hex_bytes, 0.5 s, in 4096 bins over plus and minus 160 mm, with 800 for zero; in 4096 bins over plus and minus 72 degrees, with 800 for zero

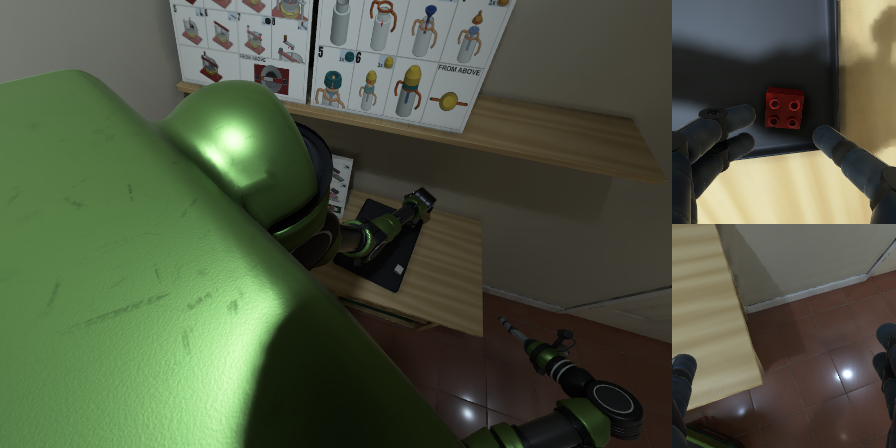R 584 751 58, 43 76 49, 83 -13 -54, 126, tips 0 -75 146, 12 74 147, -12 74 147. L 369 898 556, 0 100 0, 65 0 76, 42, tips 0 30 145, 12 -29 147, -12 -29 147. Base. Head 58 59. Camera 1805, 0 86 51, 100 0 0

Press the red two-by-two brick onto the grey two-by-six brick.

8008008008008008000008008008008008008008008008007FB80095D800800800B398007C77FA80082F7FF8008387FF800800800800800
